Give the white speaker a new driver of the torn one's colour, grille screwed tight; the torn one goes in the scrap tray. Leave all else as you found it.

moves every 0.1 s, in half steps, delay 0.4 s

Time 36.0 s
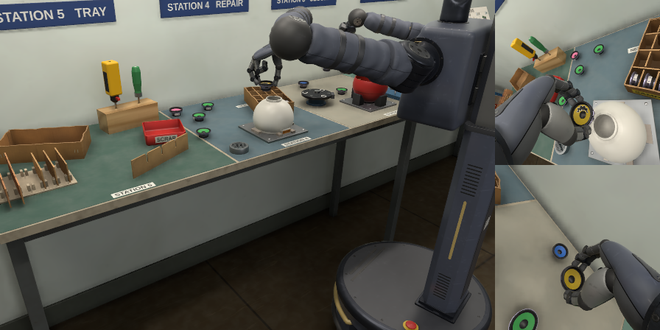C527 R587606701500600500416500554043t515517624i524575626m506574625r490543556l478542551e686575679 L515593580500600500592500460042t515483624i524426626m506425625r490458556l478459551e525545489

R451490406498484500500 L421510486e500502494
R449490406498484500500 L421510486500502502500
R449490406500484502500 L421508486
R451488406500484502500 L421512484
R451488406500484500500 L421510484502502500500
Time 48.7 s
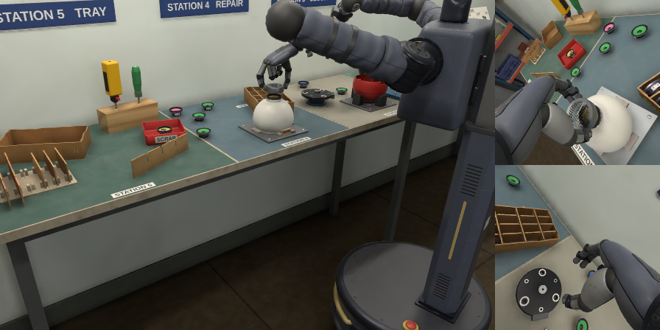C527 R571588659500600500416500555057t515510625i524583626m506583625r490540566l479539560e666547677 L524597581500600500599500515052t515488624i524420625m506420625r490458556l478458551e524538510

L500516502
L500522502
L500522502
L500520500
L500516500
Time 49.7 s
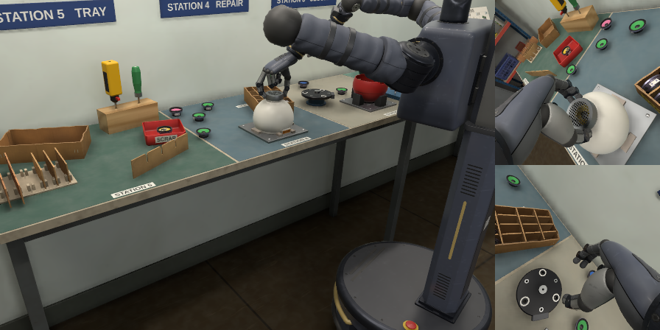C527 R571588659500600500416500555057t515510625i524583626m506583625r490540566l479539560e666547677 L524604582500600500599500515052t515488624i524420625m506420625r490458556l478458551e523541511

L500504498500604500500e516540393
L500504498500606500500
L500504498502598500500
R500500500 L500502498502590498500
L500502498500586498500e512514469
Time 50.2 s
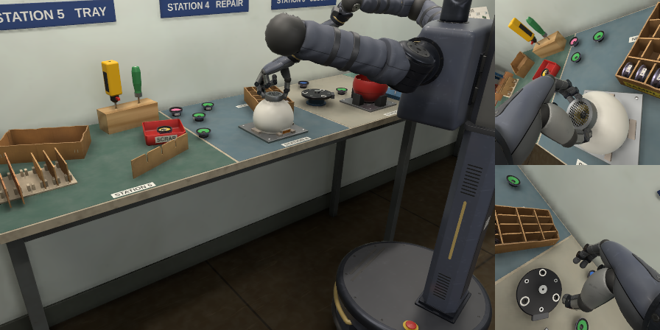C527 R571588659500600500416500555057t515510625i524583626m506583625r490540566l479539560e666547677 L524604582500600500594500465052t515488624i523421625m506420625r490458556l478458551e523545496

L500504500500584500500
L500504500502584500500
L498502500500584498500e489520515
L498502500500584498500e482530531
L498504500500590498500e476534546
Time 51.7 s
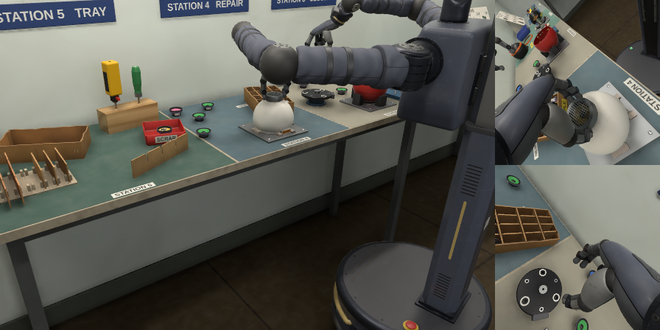C527 R571588659500600500416500555057t515510625i524583626m506583625r490540566l479539560e666547677 L524604581500600500411500455054t516489624i524420625m506419625r490457556l478458551e520561498

Ll501503504
L500500500500484500500t499500500r500501506l501501505
L500500500500460500500
L500500498500432500500r500500504l500500503e514492445
L500498498500408500500r500500502
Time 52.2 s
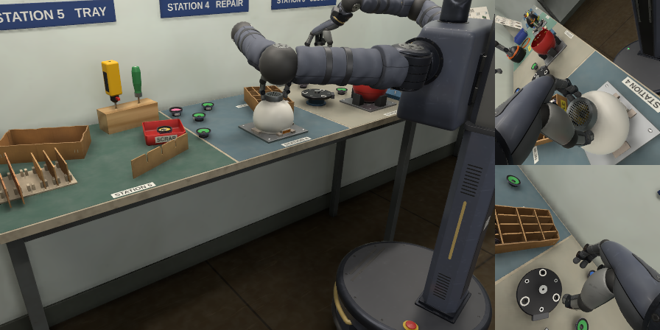C527 R571588659500600500416500555057t515510625i524583626m506583625r490540566l479539560e666547677 L524604581500600500410500457063t516493624i524414625m506414625r490459558l478459552e520561499

L500498498500400500500r500500502l500500502
L502498500500404500500
L502500502500410500500
L502500502500412500500
L500498500500414500500
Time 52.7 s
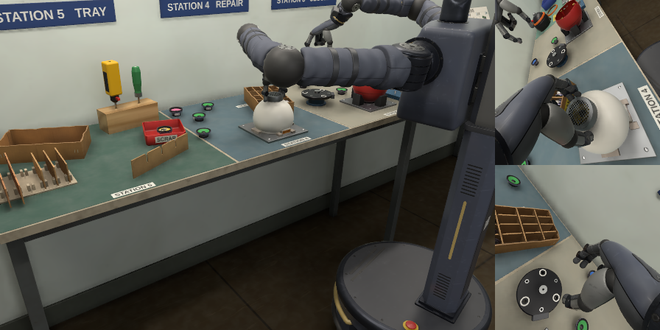C527 R571588659500600500416500555057t515510625i524583626m506583625r490540566l479539560e666547677 L524605581500600499439500420064t515493624i523414625m506414625r490460565l478461558e523560488

L500498500502414500500e500488502
L500500500500412500500
L500500500500408500500
L500500502500400500500
L500500502500392500500
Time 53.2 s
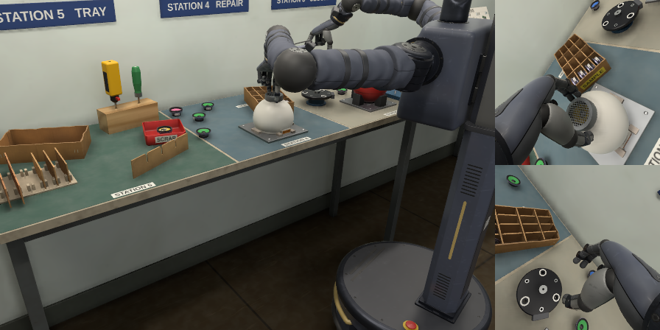C527 R571588659500600500416500555057t515510625i524583626m506583625r490540566l479539560e666547677 L524604581500600499520499402064t515493624i523414625m506414625r490460566l478461559e527559478

L500500502498388500500e474472610
L498500502498388500500
L500498502496388502500e493456616
L502500500496388500500e510428607
L500498500496388500500e527412598
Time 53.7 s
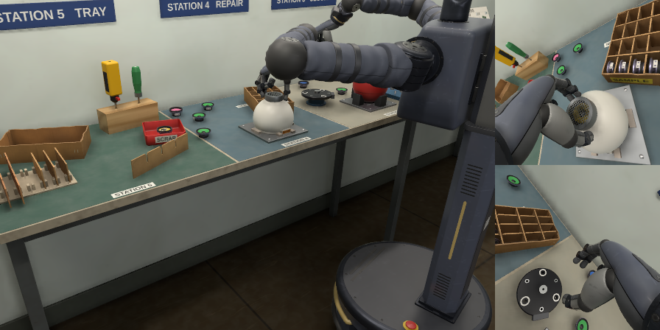C527 R571588659500600500416500555057t515510625i524583626m506583625r490540566l479539560e666547677 L524604581501600501589500454064t515493624i523414625m506414625r490460566l478461559e523555491

L500498500498392500500t500495500i500504500m500504500e536414585
L500496500498410500500i500505500m500505500e535432565
L500498500500434500500t500495500m500505500
L500500500500464500500t500495500i501500500m500505500
Lt500501500i500499500m501500500
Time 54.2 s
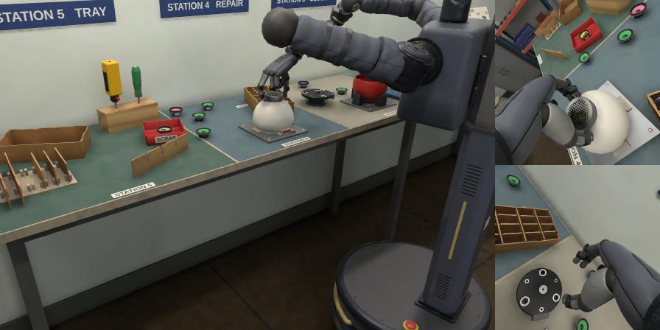C527 R571588659500600500416500555057t515510625i524583626m506583625r490540566l479539560e666547677 L524605582501600500585499553064t515493624i523414625m506414625r490460566l478461559e523540520

Lt501494500i500503500m500503500r500500499
L502500500500504500500t501487499i499507500m500506499r500500497l501500497
L500500500500522500500t502482498i499509499m499509498
L500500498500546500500r500500497
L500500498500576500500t501482498i500510499m500510498r500500497l501500498
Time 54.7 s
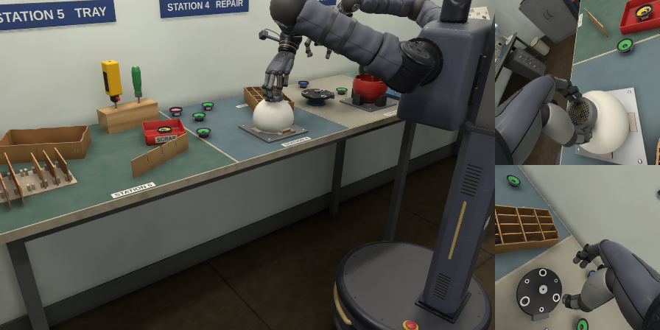C527 R571588659500600500416500555057t515510625i524583626m506583625r490540566l479539560e666547677 L524604582500600500548500588056t515489624i524417625m506418626r490460566l478461559e527533530

L498500500500598500500r500500497l501500498
L498500500500608500500r500500497l500500498
L500500500500610500500r500500497l500500498e493508403
L500500500500610500500
L500500500500610500500t501481497i499508499r500499498l500499498e503532386
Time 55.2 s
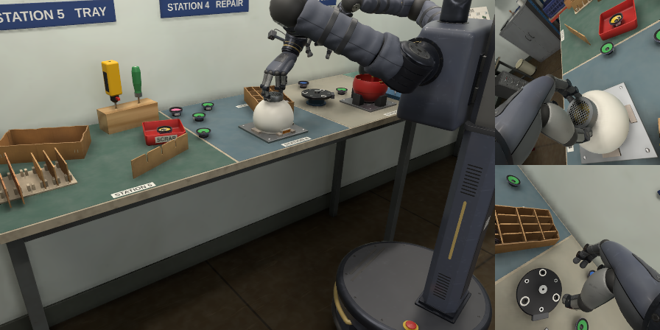C527 R571588659500600500416500555057t515510625i524583626m506583625r490540566l479539560e666547677 L524604582500600500574500567053t516487624i523419625m506419625r490460562l479461556e527532525

L500500500500610500500
L500500500502606500500
L500500500502598500500r499499499l500499499e517546415
L500500500500588500500
L500500502500582500500
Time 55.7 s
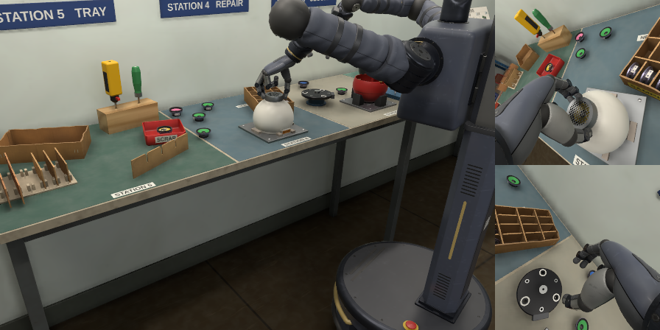C527 R571588659500600500416500555057t515510625i524583626m506583625r490540566l479539560e666547677 L524604581500600499596499472053t515487625i524419625m506419625r491460558l479460553e526537499

L500500502502580500500t500482497r500499499l500499499
L500500500502578500500e496534494
L502500500500580500500e490538505
L502500500500584500500e482542525
L502500500500590500500e477540540
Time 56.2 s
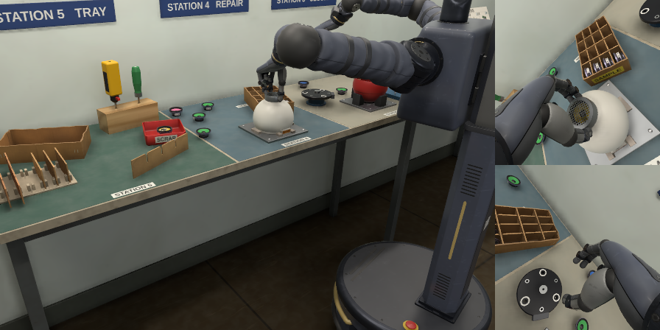C527 R571588659500600500416500555057t515510625i524583626m506583625r490540566l479539560e666547677 L524604581500600499539499408053t515487624i524419625m506419625r490459557l478459552e529548479

L502500500500598500500
L502500500500604500500
L502500500502592500500
L502500500502568500500t500484498i500507499m500508498r500499500
L502500498500542500500t500493500i500503500m500503500e491496539
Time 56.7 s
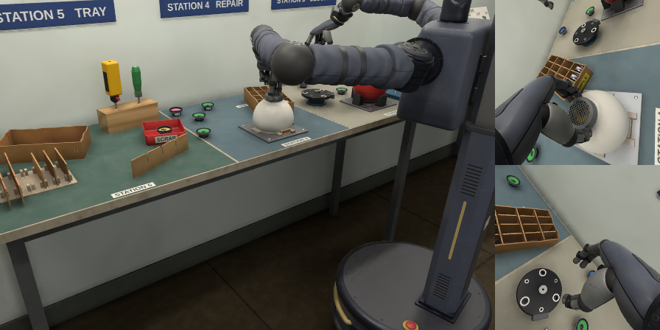C527 R571588659500600500416500555057t515510625i524583626m506583625r490540566l479539560e666547677 L524605582500600499465500407053t515487624i524419625m506419625r490458556l478458551e526557482

L502500498498524500500t500501500i500499500m500499500r500501500
Lt500501500i500498500m500498500r500501500
L500500500500502500500t500502500i500496500m500497500
Lt500503500i500495500m500496500
Lt501504500m500496500r500500503l500502503
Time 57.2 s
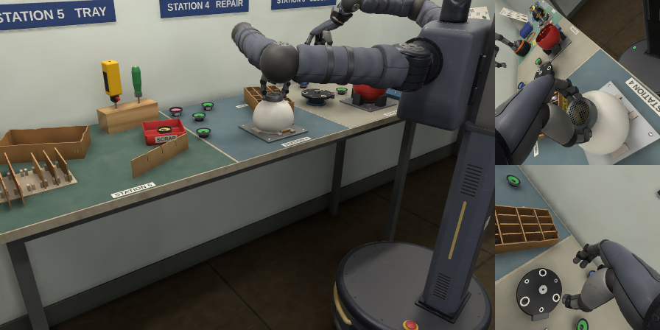C527 R571588659500600500416500555057t515510625i524583626m506583625r490540566l479539560e666547677 L524605582500600500412501453053t515488624i524419625m506419625r490457556l478458551e521559498

Lr500501503l500501503
Lt500501500r500501507l501502506
L500500500500480500500l500500504
L500500498500454500500l500500503
L500498498500426502500r500500502l500500502e517494437
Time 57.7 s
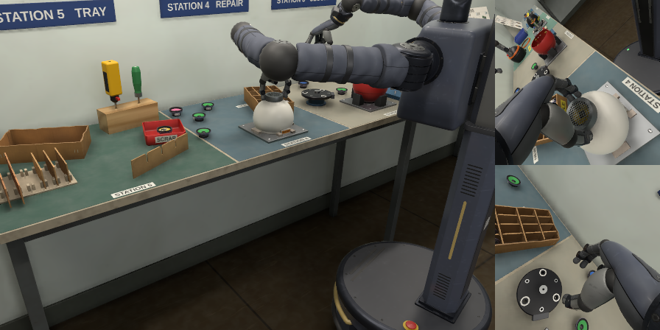C527 R571588659500600500416500555057t515510625i524583626m506583625r490540566l479539560e666547677 L524605582501600500410500457063t515492624i524414625m506415625r490458557l478458551e520559499

L500498498500404502500r500500502
L500498498500400500500
L502498500502406500500l501500501
L502500502502412500500r500500501
L502500502500414500500l500501501e512488475
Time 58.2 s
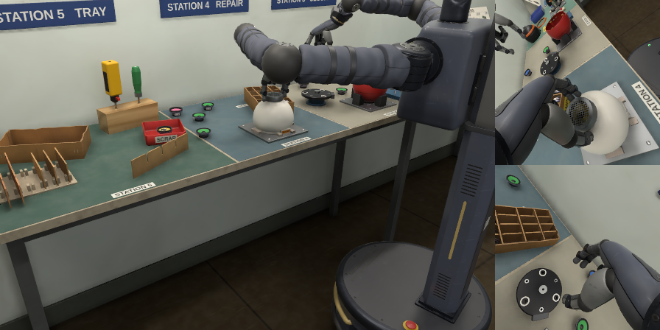C527 R571588659500600500416500555057t515510625i524583626m506583625r490540566l479539560e666547677 L524605582500600499428499431064t515493624i524413625m506413625r490459564l478460557e522559491

L500500500500416500500l500501501
L500498500500416500500
L500500500500412500500
L498500502500408500500
L500500502500402500500
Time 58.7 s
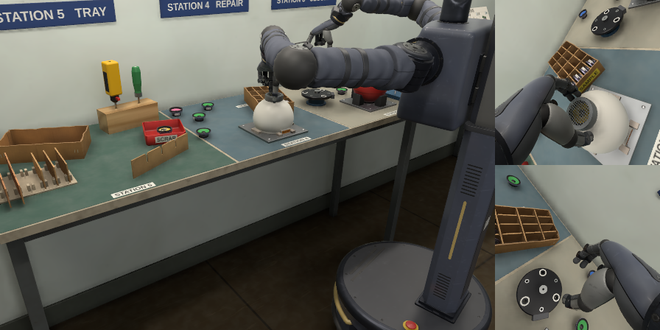C527 R571588659500600500416500555057t515510625i524583626m506583625r490540566l479539560e666547677 L524605581500600499506499400064t515493624i524413625m506413625r490460566l479460559e528557478

L500500502500396500500
L500500502498392500500e478466611
L500500502498390500500
L500500500498388500500e495462616
L502502500496388500500e511438613
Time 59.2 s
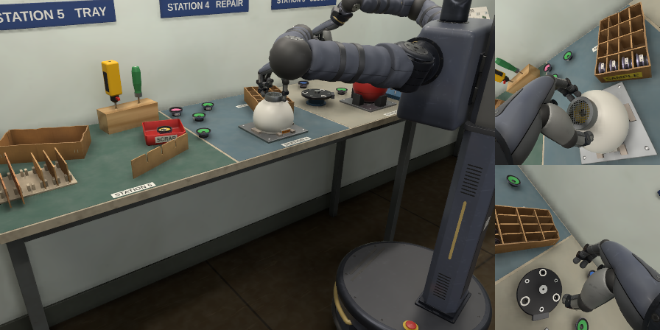C527 R571588659500600500416500555057t515510625i524583626m506583625r490540566l479539560e666547677 L524605581501600500578499438064t515493624i524413625m506413625r490460566l479461560e524554487

L500498500496388500500e528418602
L500498500498390500500t500495500i500505500m500504500e537420587
L500496500498410500500i500506500m500505500e529450564
L500498500498434500500t500495500m500505500e521468544
L500500498500464500500t500496500i500505500m500505500
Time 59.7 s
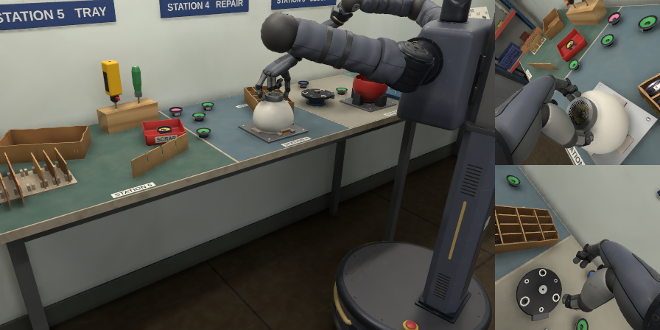C527 R571588659500600500416500555057t515510625i524583626m506583625r490540566l479539560e666547677 L524605582501600501594499534064t515493624i524413625m506413625r490460566l479461560e522543515

L500500500500488500500t500499500i500501500m500501500
Lt501493500i499503500m500502500r500500499l500500499
L502500500500504500500t502486499i499506500m500505499r500500497l501500497
L500500500500522500500t502482498i499508499m500508498
L500500500500546500500i499509499r500500497l501499497e502490480
